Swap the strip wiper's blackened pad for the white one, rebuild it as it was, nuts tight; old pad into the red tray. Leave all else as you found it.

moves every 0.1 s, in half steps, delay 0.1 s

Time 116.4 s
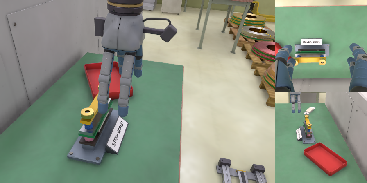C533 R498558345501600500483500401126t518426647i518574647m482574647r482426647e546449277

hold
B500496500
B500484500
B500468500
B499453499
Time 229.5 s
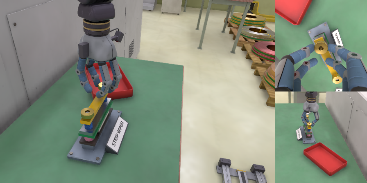C533 R481576372500600500583500445025t519480646i518521647m482514644r482487644e537456321

R506500497500470500500t500513496i500482494m500492498r500508498
R508500497500450500500m500496499r500503499
R512498497500426500500t499512496i500484495m500498500
R514500498500402500500t499510496i500487495m500501500r500499500
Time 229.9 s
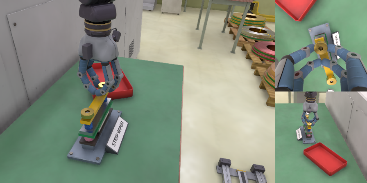C533 R482576372500600500595500468024t520480647i518520646m482508642r482494642e538456321

R516500500502388500500t499508498i500489497m500504502r500496502
R518500502502382500500t499506498i500491497m500506502r500494502
R517498506502380500500t499505499i500492498m500506502
R514500513500380500500t499505498i500493498r500496501
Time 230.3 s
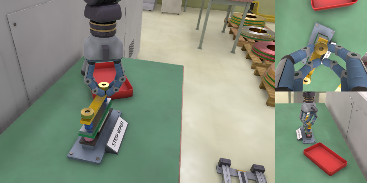C533 R485576371500600500590500544025t519480647i518521647m482512644r482490644e540455321

R510500515500382500500i500492498
R508500515500382502500t500506498i500490497m500499500r500500501
R506500515500380500500t500509497i500487496m500496499r500504499
R502500518502380500500t500511496i500483494m500492497r500508497
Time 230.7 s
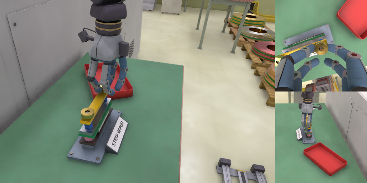C533 R488576374500600500529500596025t519480646i518521647m482514645r482488645e540455322

R498500518502382500500t500510497r500507497
R498498516500382500500t499509497i500486495m500497499r500503499
R492500515500380500500t499508498i500488496m500502501r500498501
R492500515500380500500t499506498i500490497m500504502r500496502
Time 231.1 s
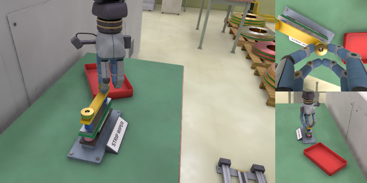C533 R487576378500600500458500591023t520481647i518520647m482508642r482494642e539456324

R489500513502382500500t499505498i500492498m500506502r500495502
R485500508502382500500t499504499i500493499m500506502r500494502
R482498504502380502500i500495498m500505501r500495501
R482500500500380500500t499505498i501493497m500502500r500498500
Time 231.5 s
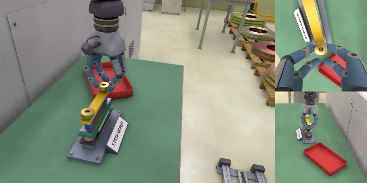C533 R485576380500600500405500531025t519480647i518521647m482513645r482489645e538457325

R482500498500382500500t499507498i501491497m500499499r500501499
R483500496502382500500t500510497i501488496m500495498r500505498
R485500490502382502500t500513496i500484495m500491497r500509497
R484500488502380502500t500514495i500483494m500491497r500509496
